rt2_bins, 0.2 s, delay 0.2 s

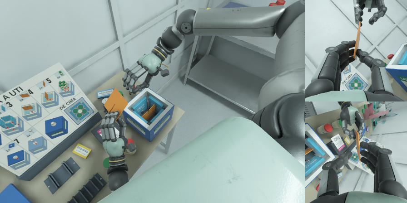R 468 -170 344, -15 83 -53, 9 55 83, 20, tips 0 -19 145, 23 18 147, 0 18 147, -23 18 147. L 431 -65 278, 81 -39 44, 5 -70 -71, 0, tips 0 7 144, 23 -8 146, 0 -8 146, -23 -8 146. Base. Camera 115 -39 786, 48 -30 -82, -53 -85 0

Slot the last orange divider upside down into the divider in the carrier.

0 128 128 128 128 128 128 214 128 128 128 128 128 128 128 128 128 128 128 128 128 129 128 128 128 128 255 128 128 128 128 128 128 128 128 128 128 128 128 128 128 128
